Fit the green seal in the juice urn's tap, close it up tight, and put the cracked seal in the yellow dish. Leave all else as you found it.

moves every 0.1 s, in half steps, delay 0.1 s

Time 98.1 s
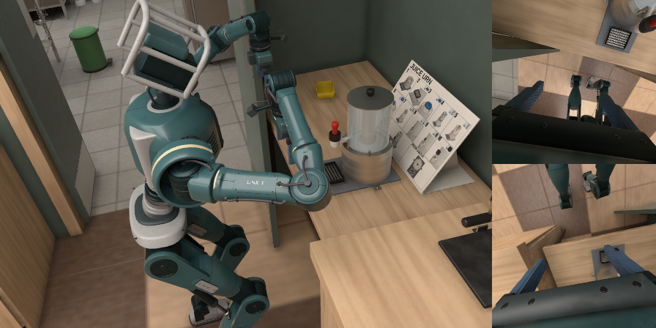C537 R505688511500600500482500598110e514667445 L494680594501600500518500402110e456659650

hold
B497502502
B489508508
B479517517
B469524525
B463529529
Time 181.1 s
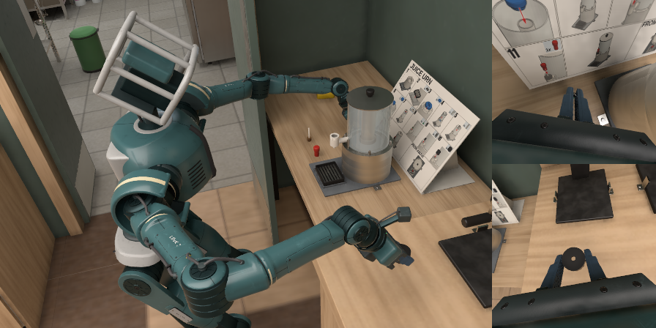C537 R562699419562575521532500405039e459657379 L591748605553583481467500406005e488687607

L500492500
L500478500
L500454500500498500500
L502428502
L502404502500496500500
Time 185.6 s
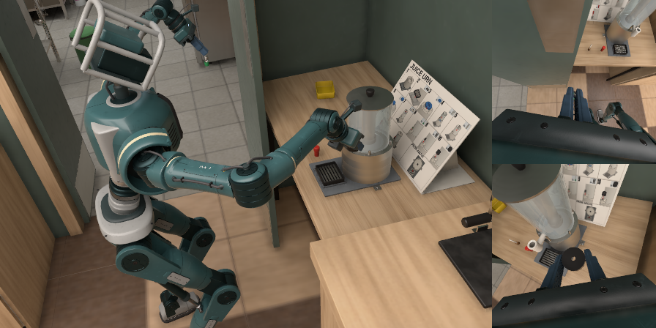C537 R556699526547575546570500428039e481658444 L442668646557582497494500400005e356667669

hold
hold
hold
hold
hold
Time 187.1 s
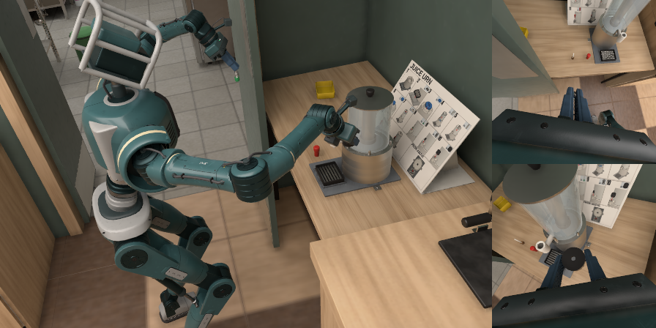C537 R555699530546575547571500429039e481657448 L474676620556583491485500401005e389660672

L596520426501508498500e606494461
L596522426499508497500e601500454
L596522428499508497500e595500447
L596520426501508498500e592498439
L596520426500510500500e589498431
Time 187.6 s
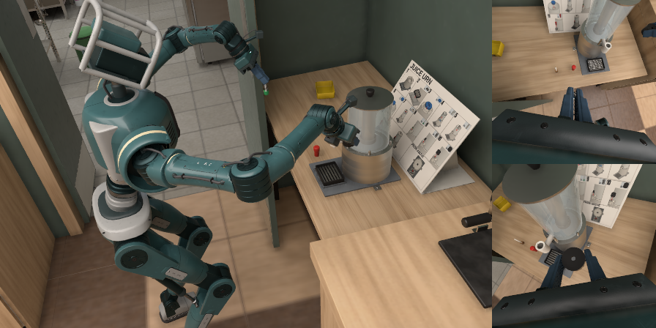C537 R555699530546575547571500429039e481658448 L499682600555583487478500403005e417659661

L596520426500510500500
L596522426499508497500
L596520426499508497500
L597520428501508498500
L597520428501508498500
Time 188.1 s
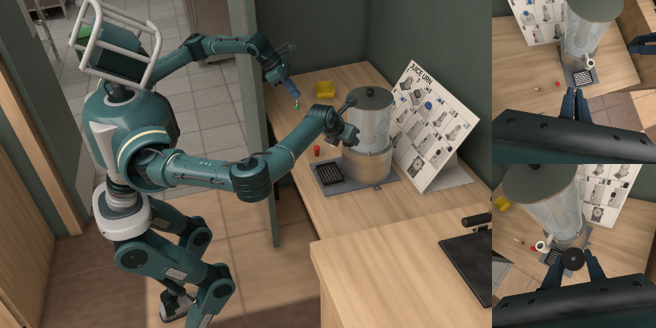C537 R555699530546575547571500429039e481657448 L526688577553583482469500405005e442661635

L595520429501508498500
L589520433499508497500
L578530441499506497500
L566540453501504498500
L541540473501504498500
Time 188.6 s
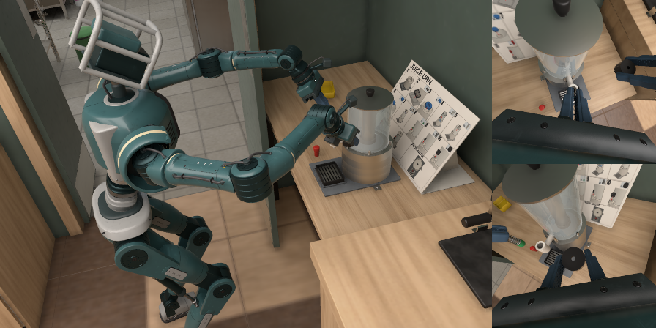C537 R555699530546575547571500429039e481657448 L546695561552583479463500407005e451663611

L518536491
L505524504
L500512504
hold
hold
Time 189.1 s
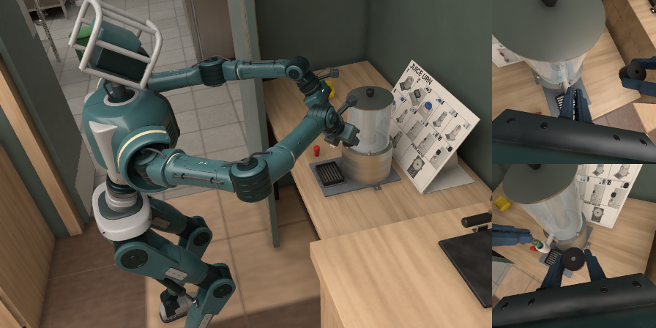C537 R555699530546575547571500429039e481658448 L550701559552582479462500407004e453667602

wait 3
L499500502
L497502501
L497506501
L497510501
L499510502
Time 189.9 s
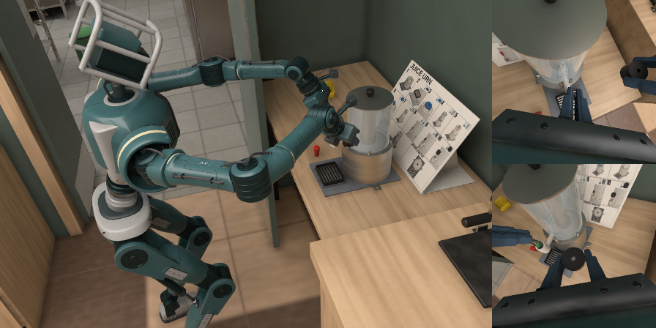C537 R555699530546575547571500429039e481658448 L549702559552582479462500407005e453667603

L500510500e498498504
L500510500
L500510500
L500512500
L500512500
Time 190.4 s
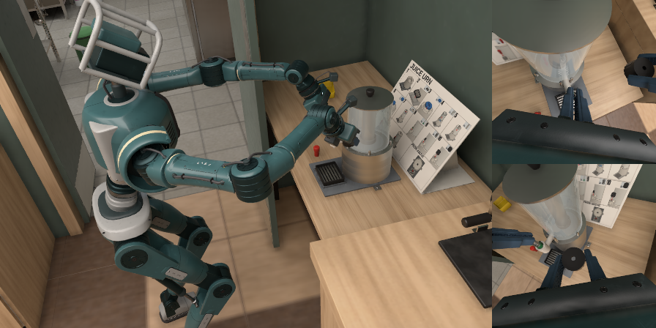C537 R555699530546575547571500429039e481658448 L549705559552582479462500407004e453668604

L500510500
L500510500
L500512500
L500512500
L500512500
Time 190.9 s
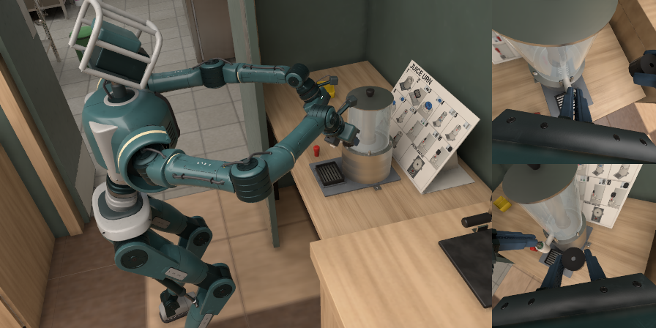C537 R555699530546575547571500429039e481658448 L549708559552582479462500407004e453670604

L500510500
L500510500
L500510500
L500512500
L500512500
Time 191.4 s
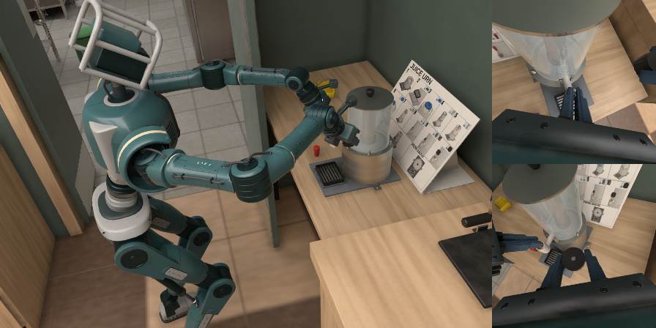C537 R555699530546575547571500429039e481658448 L549711559552582479462500407004e453671604

L500512500
L500500500
hold
hold
hold
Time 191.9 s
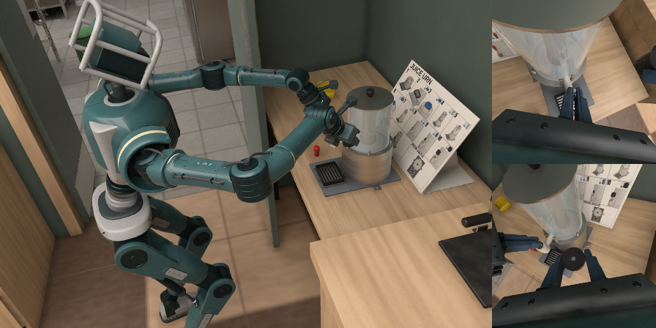C537 R555699530546575547571500429039e481658448 L549711559552582479462500407004e453671604

hold
hold
L500500500500500500536
hold
hold
hold
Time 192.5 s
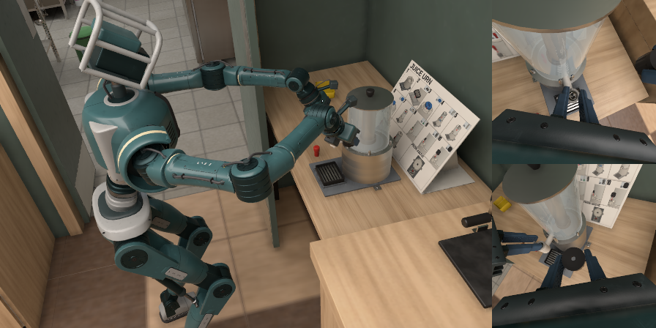C537 R555699530546575547571500429039e481658448 L549711559552582479462500407023e453671604

hold
hold
R499500506500498500500 L497496501
R495498529500488500500 L489484504
R488498558500476500500 L482476511
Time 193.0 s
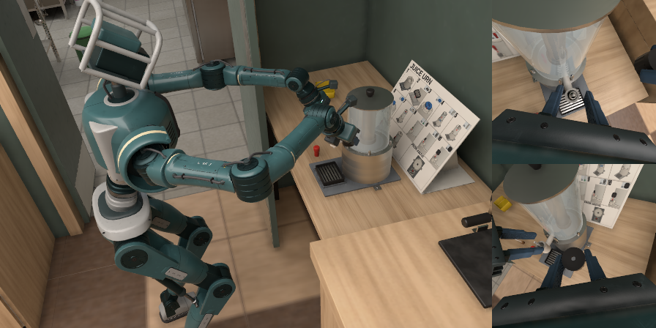C537 R555699531546575547572500431039e481658448 L549711559552582479462500407040e453671604

R482498591500462500500 L468480527
R479500612500452500500 L458498547500498500500
R476506617501452498500 L461540566500496500500
R478516600503458499500 L468580573
R487534556502476501500 L471598577499498502500e467548571
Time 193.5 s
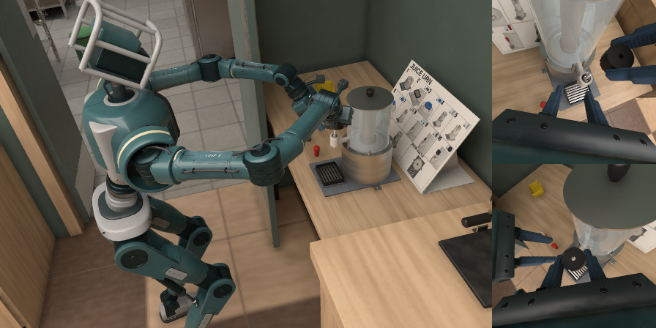C537 R550700557526575560592500461039e489660464 L540713570553582480464500407040e449672621

R495544520 L470600579499496502500e462546566
R499540502501498498500 L470600579500496500500e461546559
R501526498 L472594571500496500500
R501514498500500500500 L477574558
L486550540
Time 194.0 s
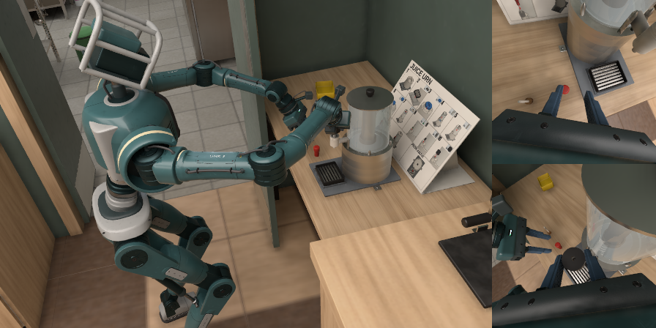C537 R549709561521575563595500468039e491666469 L533739591554582481467500406040e438687639

L493524521
L497508507
hold
hold
hold
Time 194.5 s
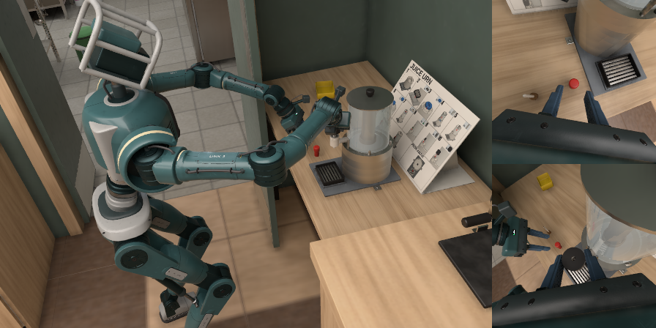C537 R549709561521575563595500468039e491666469 L532742594554582481467500406040e437688640

hold
R500502500
R500506500
R500510500
R500512500
R500512500
R500512500
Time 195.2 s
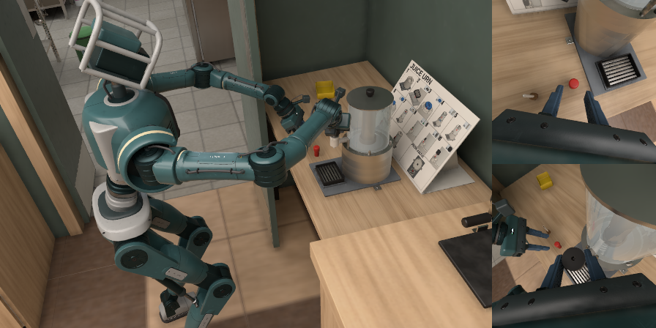C537 R549710561521575563595500468039e491666469 L532742594553582481467500406040e437688640

R500512500
R500510500
R500510500
R500510500
R500508500
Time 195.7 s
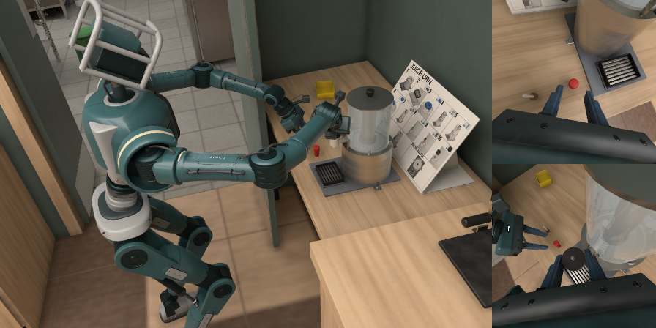C537 R550714561521575563595500468039e491668469 L532742594553582481467500406040e437688640

hold
hold
R500500500
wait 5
R500500500501526503500
R503502499501552503500
R504502497501564503500
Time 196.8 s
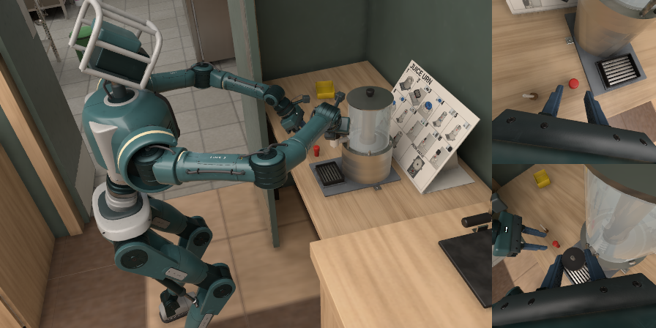C537 R550714561529575559590500457039e491664468 L532742594553582481467500406040e437688640

R502502496501564503500e501468516
R502502496499564502500
R502504496498572504500
R503504495500584504500
R503504495499594502500
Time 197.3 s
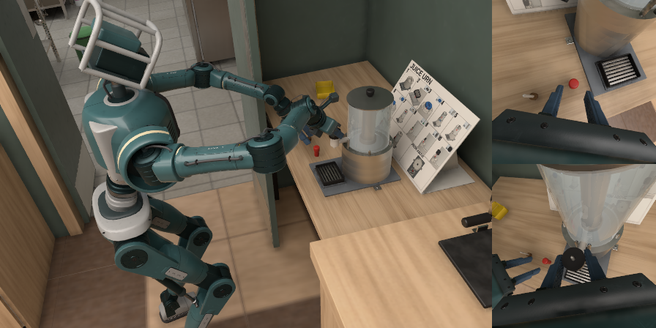C537 R551714561555575536555500416039e491658474 L532742594554582481467500406040e437688640

R503504493499606502500
R503504493499612502500
R501504494500606500500
R501504494500598500500
R500502496500586500500
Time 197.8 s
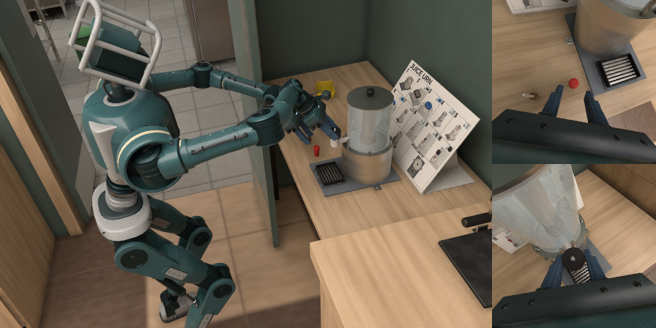C537 R551714559562575479468501405039e492659502 L532742594554582481467500406040e437688640

R500502496498572499500
R499502497500554500500
R499502497500532500500
hold
hold
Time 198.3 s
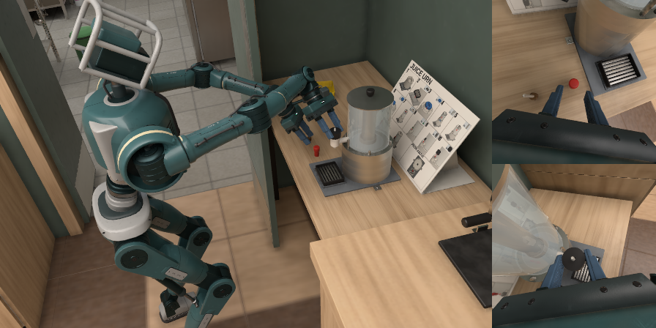C537 R550714559540576448421501439039e484666526 L532742594553582481467500406040e437688640

R501502498500500500515
R501502498498500499512
hold
hold
hold
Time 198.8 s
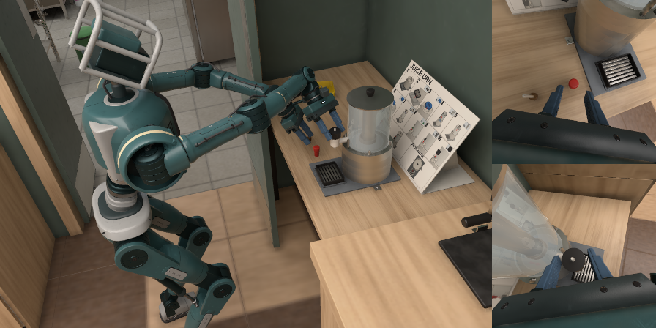C537 R550714558541575448421500439051e484666526 L532742594553582481467500406040e437688640

R502500501500486500500
R501500503500464500500
R502500501500444500500
R502500501501426503500e533460392
R503500504501414503500
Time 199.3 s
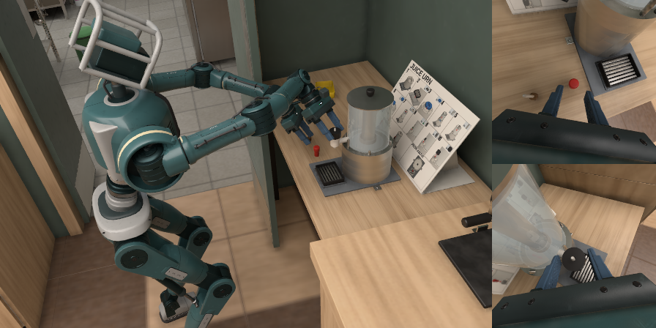C537 R551714559554575462442500419051e490660510 L532742594554582481467500406040e437688640

R502502505501402503500
R498502508501392503500
R497502507502394501500e501496375
R497500507502400501500e494500395
R497500505502406501500e490500418
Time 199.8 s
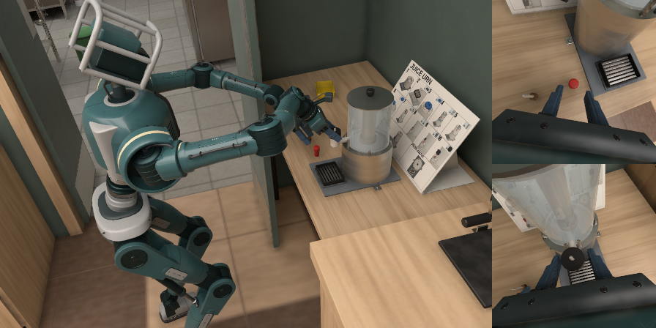C537 R551714560563575519528500404051e492657479 L532742594554582481467500406040e437688640

R497500505502420501500
R498498504502432501500
R496498503500436500500
R497500501501436498500
R496500503501436498500
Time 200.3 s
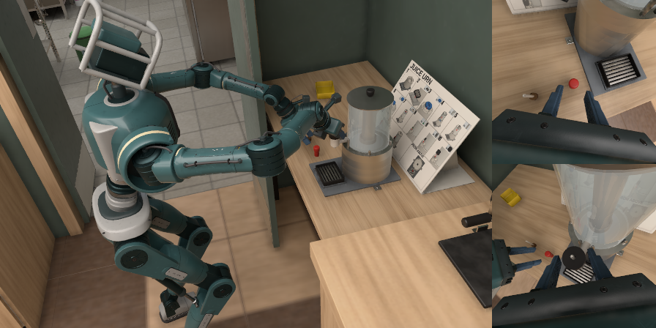C537 R550714561541575552578500438051e490660469 L532742594553582481467500406040e437688640

R496500503502448501500
hold
R499500502500492500500
hold
hold
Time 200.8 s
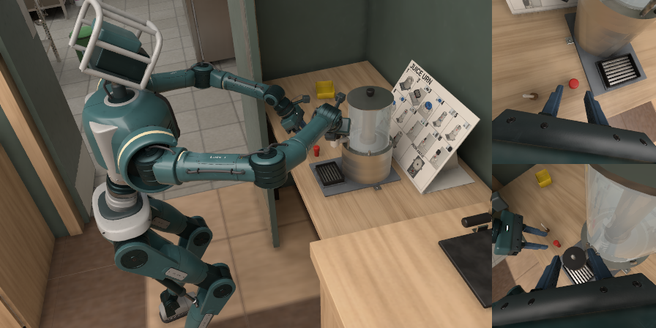C537 R549714561521575563595501468051e491667469 L532742594553582481467500406040e437688640

R499500502500500500460
R498500504500500500460
R498500504500500500460
R498500504500504500460
R501502503498524499500
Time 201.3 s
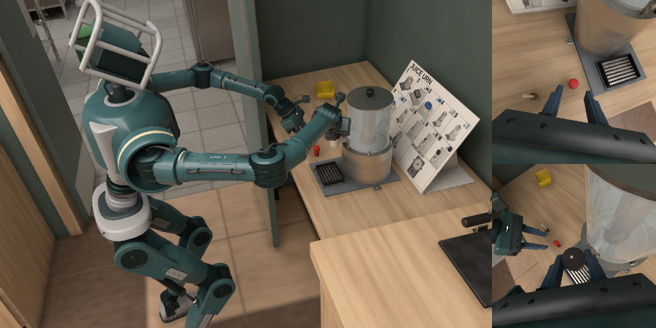C537 R550714561521575563595501468039e491667469 L532742594553582481467500406040e437688640

R502502501498548499500
R503502499498560499500
R503502499498560499500
R503502499498560499500
R503504499498566499500e506482540
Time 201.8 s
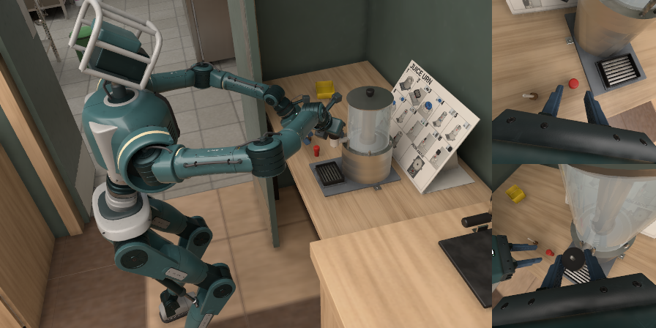C537 R550714561546575548572500430039e490657472 L532742594554582481467500406040e437688640

R504504497498578499500
R503504495498590499500
R503504495498600499500e505490608
R503504493498610499500
R503504493498608499500
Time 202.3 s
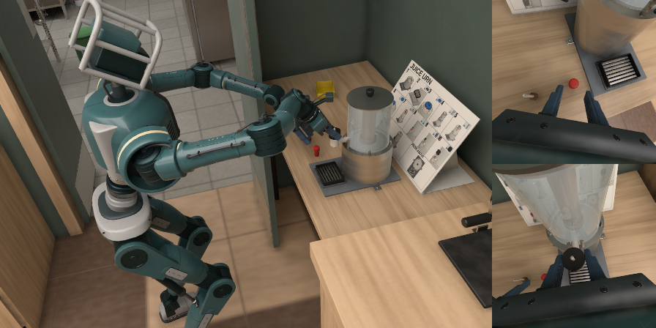C537 R551714560566575502502500400039e492655494 L532742594554582481467500406040e437688640

R501504494498598499500
R501502494498588499500
R500502496498574499500
R499502497498562499500
R499502497498542499500
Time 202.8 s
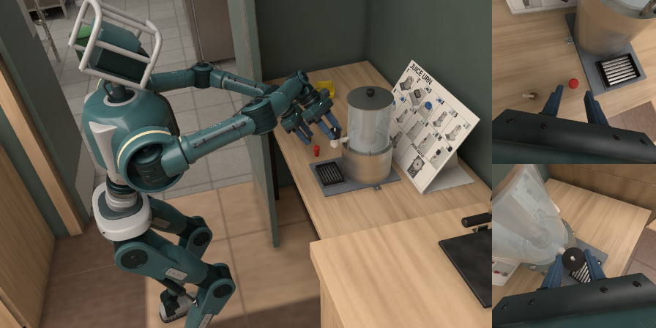C537 R550714559547576455430500428039e486663523 L532742594554582481467500406040e437688640

R501502498498520499500
hold
hold
R501502498498500499515
R500502500498500499513
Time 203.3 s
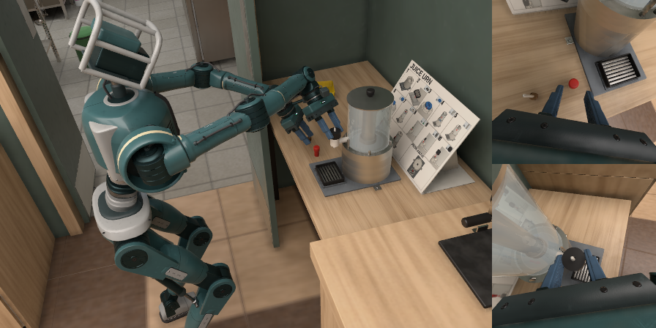C537 R550714559540576448421500439039e483665527 L532742594554582481467500406040e437688640

hold
hold
hold
R503500499500486500500
R504500500500466500500
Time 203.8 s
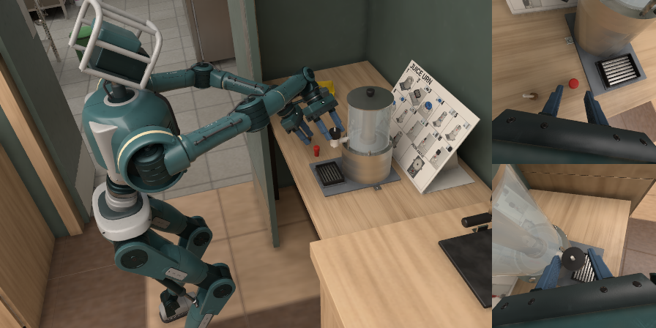C537 R550715559541575448422500438052e484665526 L532742594553582481467500406040e437688640

R504500500500448500500
R501500503499430502500
R500500504499418502500
R502502505501406503500e519468379
R499502506501394503500
